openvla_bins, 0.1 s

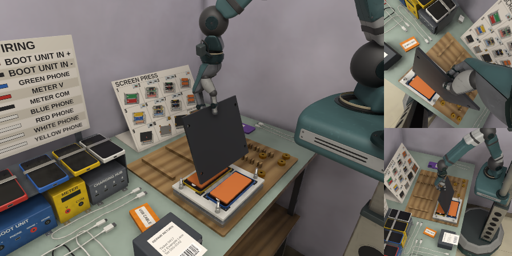R 66 -49 722, 43 90 1, -60 28 75, 4, tips 16 50 121, 23 69 124, 6 68 124. Base. Camera 563, 1 -89 -46

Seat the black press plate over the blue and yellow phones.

137 134 118 128 125 126 0 128 128 128 128 128 128 128 128 128 128 128 128
